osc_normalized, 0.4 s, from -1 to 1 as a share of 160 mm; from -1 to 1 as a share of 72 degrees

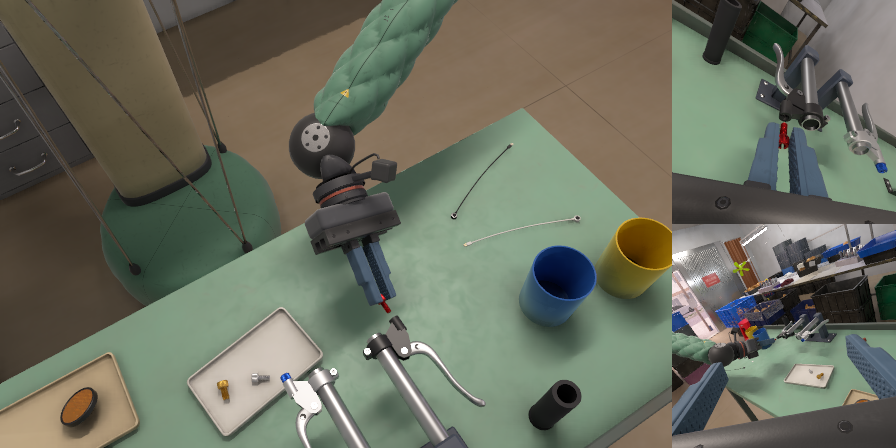R 520 -294 326, 72 69 -7, 68 -72 -18, 110. L 804 168 117, 92 -15 -36, -2 -94 35, 11. Camera 1054 4 777, -48 22 -85, 51 86 -6

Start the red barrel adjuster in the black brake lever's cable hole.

[0.000, 0.000, 0.000, 0.000, 0.000, 0.000, -1.00, 0.046, 0.000, -0.001, 0.000, 0.000, 0.000, 1.00]
